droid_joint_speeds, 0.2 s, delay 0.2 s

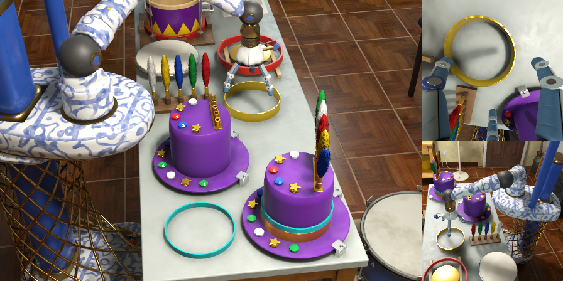R joints -75 67 -59 86 62 63 90, 471 337 117, 0 -1 -100, 3 -100 1, 142, tips 0 -82 146, 71 41 146, -71 41 147. Torso joints 587. Base. Camera 685 -1323 1260, -16 75 -64, 98 19 -2

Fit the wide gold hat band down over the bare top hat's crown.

[0.08, 0.14, 0.11, -0.19, 0.05, -0.05, 0.07, 0.00, 0.000, 0.000, 0.000, 0.000, 0.000, 0.000, 0.000, 0.000, 0.000, 0.001, 0.000, 0.000, 0.00]
